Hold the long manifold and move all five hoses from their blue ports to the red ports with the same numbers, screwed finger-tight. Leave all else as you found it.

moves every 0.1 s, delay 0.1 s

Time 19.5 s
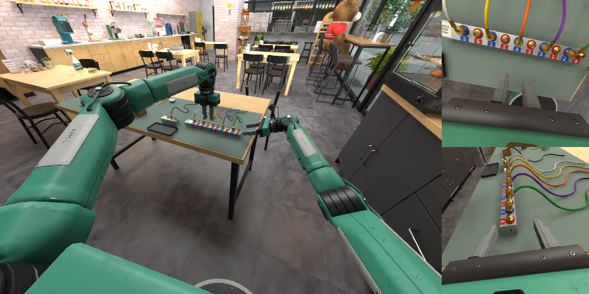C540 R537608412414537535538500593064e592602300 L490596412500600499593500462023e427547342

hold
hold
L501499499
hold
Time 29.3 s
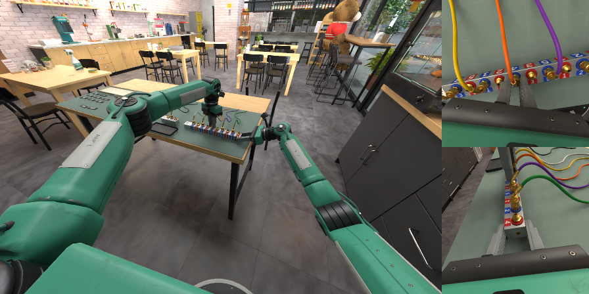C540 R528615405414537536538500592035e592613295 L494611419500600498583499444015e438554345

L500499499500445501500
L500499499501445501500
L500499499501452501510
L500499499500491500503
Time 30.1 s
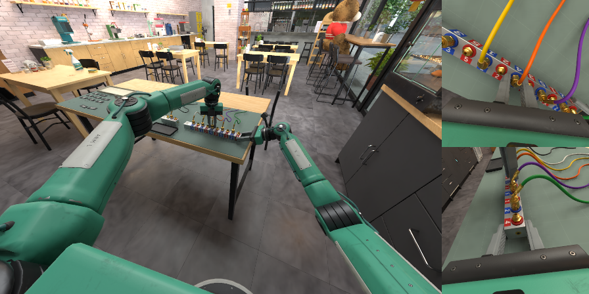C540 R528615404414537536538500592035e592613295 L494611419499600498597500478018e438554345

L500498498500556499500
L500499498500556499500
L500499499500548500482
L501499499500509500500
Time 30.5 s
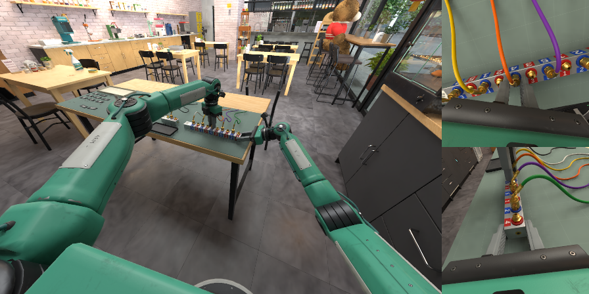C540 R528615404414537536538500592035e592613295 L494611419499600498550499413016e438555345

L501498498500468500500
L501498498501448500500
L501498499501444500500
L501499499500444500500e507498500
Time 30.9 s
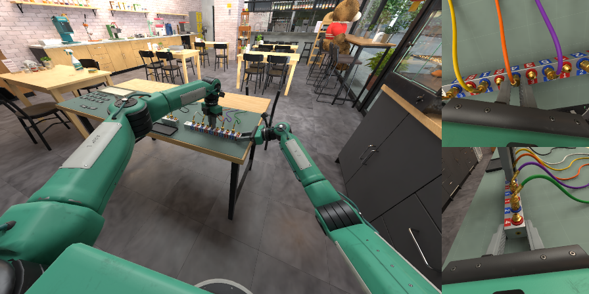C540 R528615404414537536538500592035e592613295 L494611419500600498583499444015e438555345

L500499499500445501500
L500499499501444501500
L500499499501452501510
L500499499500491500503
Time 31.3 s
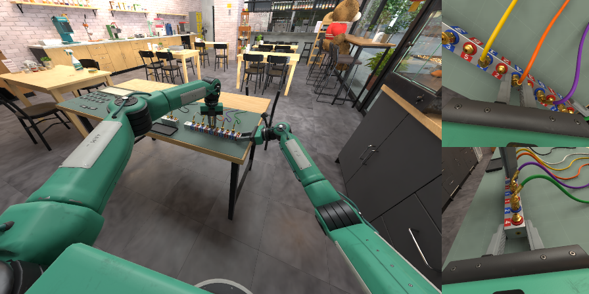C540 R528615405414537536538500592035e592613295 L494611419500600498597501523015e438553345

L500499499500532500500
L500498498500552500500
L500498498500556500500
L500498498500556500500
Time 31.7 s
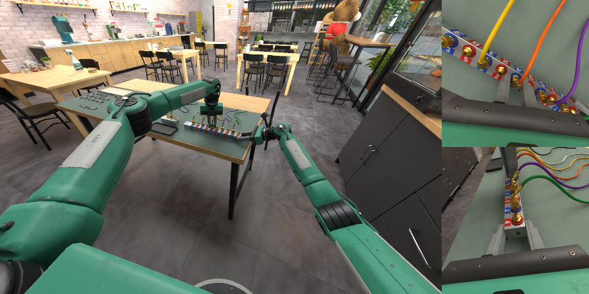C540 R528615404414537536538500592035e592613295 L494611419500600498598500478018e438554345

L500499498500556500500
L500499498500555500500
L500499499500548499482
L500498499500510500500
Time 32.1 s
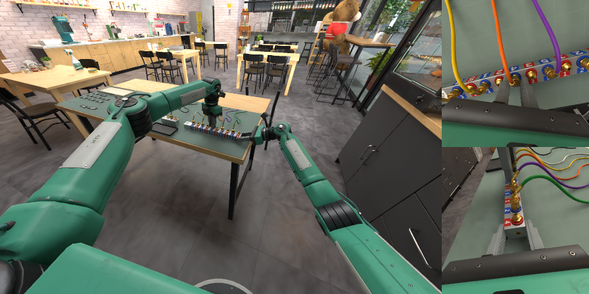C540 R528615404414537536538500592035e592613295 L494611419499600498550499413018e438555345

L500498498500468500500
L500499498500448500500
L500499498501444500500
L500499498501444501500
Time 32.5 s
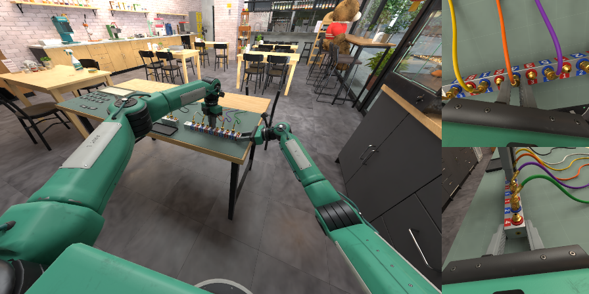C540 R528615404414537536538500592035e592613295 L494611419500600498583499444015e438555345

L500499498500445501500
L500499498500445501500e507498500
L500499498500452501510
L500499498500491500503
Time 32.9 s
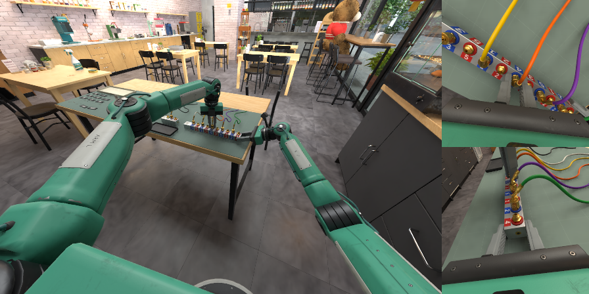C540 R528615404414537536538500592035e592613295 L494611419500600499597501522015e438553345

L500499499500532500500
L500498499500552500500
L501498498500556500500
L500498498500556500500
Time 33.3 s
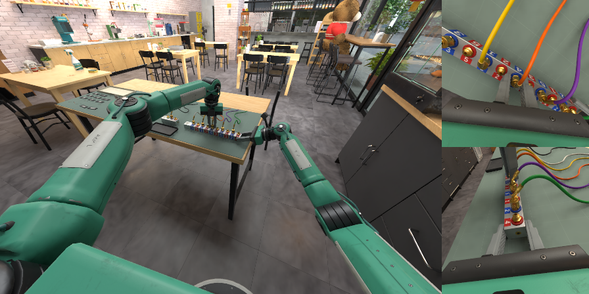C540 R528615404414537536538500592035e592613295 L494611419500600498597500478018e438554345

L500499498500555500500
L500499499500555500500
L500499499500552500500
L500498498500532500500
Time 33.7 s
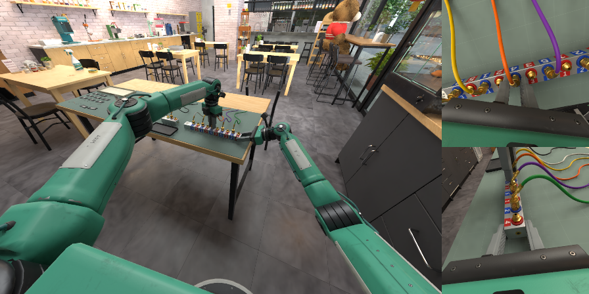C540 R528615404414537536538500592035e592613295 L494611420499600499549499413018e438555345

L500498498500511500500
hold
hold
L501499498500477500482
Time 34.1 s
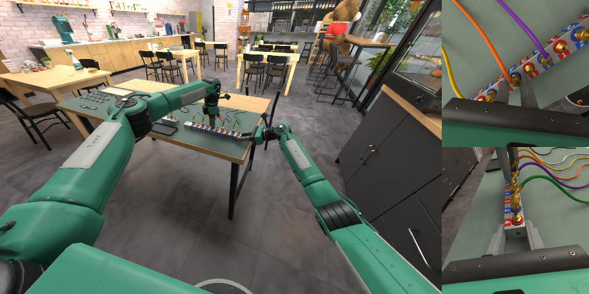C540 R528615404414537536538500592035e592613295 L494611419499600499532499405018e438555345

L501499498500454500500
L500499498500445500500
L500499498501444500500
L500499498501444501500
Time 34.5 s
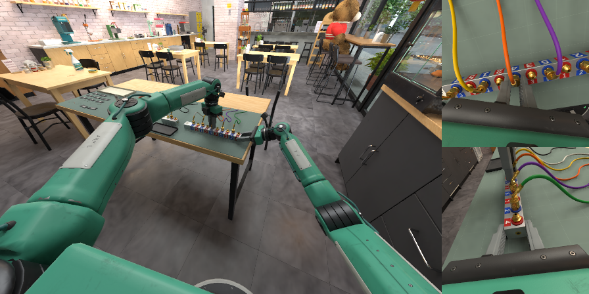C540 R528615404414537536538500592035e592613295 L494611419500600498583499444015e438555345

L500499499500445501500e508499500
L500499499500444500500
L500499499500452501510
L500499499500491501503
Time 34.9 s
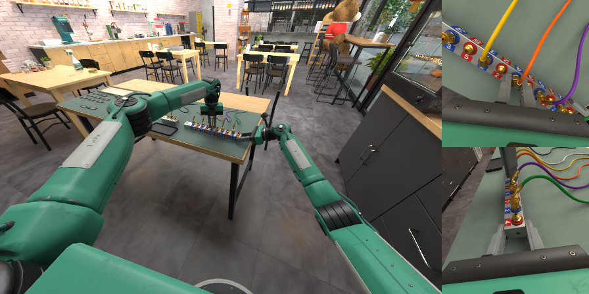C540 R528615405414537536538500592035e592613295 L494611419500600498597501522015e438554345

L500499498500532500500
L500499498500552500500
L500498498500556500500
L501498498500556499500
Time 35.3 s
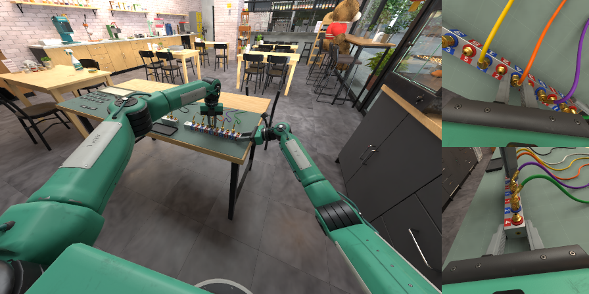C540 R528615404414537536538500592035e592613295 L494611419499600498597501478018e438554345

L500499498500555499500
L500499499500556500500
L500499499500548500482
L501499498500509500500
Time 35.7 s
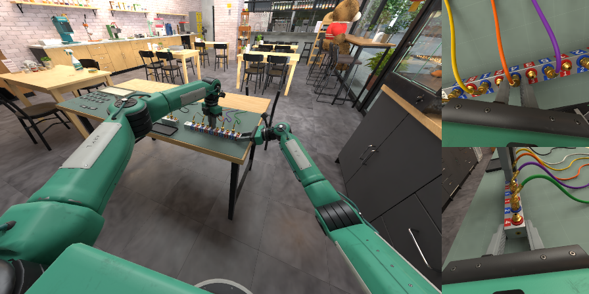C540 R528615404414537536538500592035e592613295 L494611419499600498550499413018e438555345

L500499498500468500500
L500499498500448500500
L500499498501444500500e505496501
L500499498501444501500
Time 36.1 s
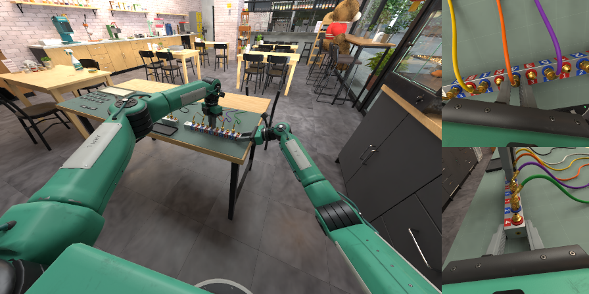C540 R528615404414537536538500592035e592613295 L494611419500600498583499444015e438554345

L500499498500445501500
L500499498500444500500
L500499498500452501510
L500499498500491501503
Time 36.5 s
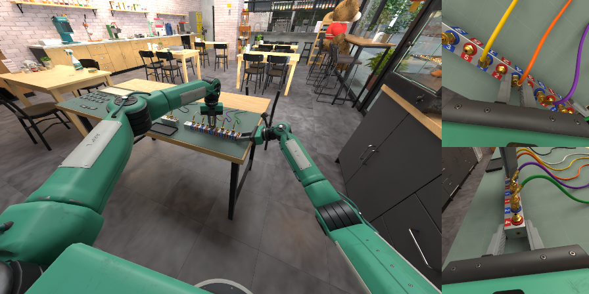C540 R528615404414537536538500592035e592613295 L494611419500600499597500522015e438553345

L500499498500532500500
L500498499500551499500
L500498499500556500500
L500498498500556500500
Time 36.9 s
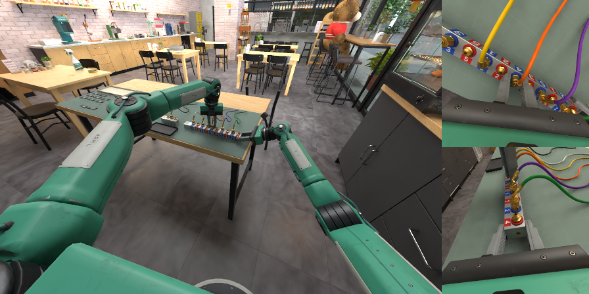C540 R528615404414537536538500592035e592613295 L494611420500600498597500478018e438554345

L501499498500556500500
L500499498500556500500
L500498498500548500482
L500498499500508500500
